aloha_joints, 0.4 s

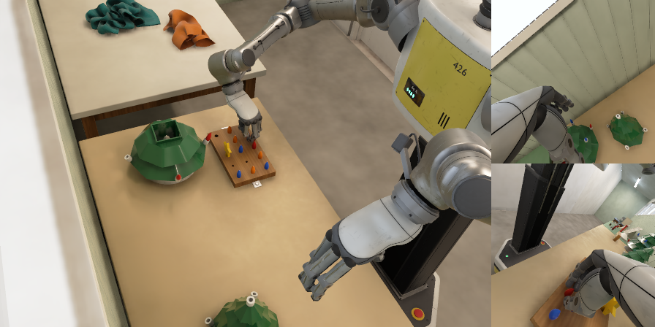R joints 2 63 -18 116 95 -79 -77, 390 -369 42, -1 0 -100, -25 97 0, 16, tips 16 33 134, 25 65 136, 6 66 135, -11 44 71. L joints 76 86 -52 112 -99 77 -133, 564 299 441, 0 0 -100, -100 0 0, 104, tips 9 10 133, 25 -112 135, 6 -113 135, -11 -113 131. Torso joints 801. Base. Camera 875 543 1059, -31 -59 -75, -91 41 6
[1.335, 1.509, -0.905, 1.961, -1.719, 1.351, -2.323, 1.00, 0.009, 0.010, 0.133, 0.025, -0.112, 0.135, 0.006, -0.113, 0.135, -0.011, -0.113, 0.131, 0.032, 1.099, -0.311, 2.029, 1.660, -1.378, -1.339, 0.15, 0.016, 0.033, 0.134, 0.025, 0.065, 0.136, 0.006, 0.066, 0.135, -0.011, 0.044, 0.071, 0.801, 0.000, 0.000, 0.000]

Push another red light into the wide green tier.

[1.335, 1.510, -0.905, 1.962, -1.719, 1.351, -2.323, 1.00, 0.009, 0.010, 0.133, 0.025, -0.112, 0.135, 0.007, -0.113, 0.135, -0.011, -0.113, 0.131, 0.032, 1.094, -0.317, 2.022, 1.652, -1.375, -1.344, 0.03, 0.017, 0.038, 0.134, 0.026, 0.055, 0.136, 0.006, 0.058, 0.135, -0.011, 0.044, 0.071, 0.801, 0.000, 0.000, 0.000]
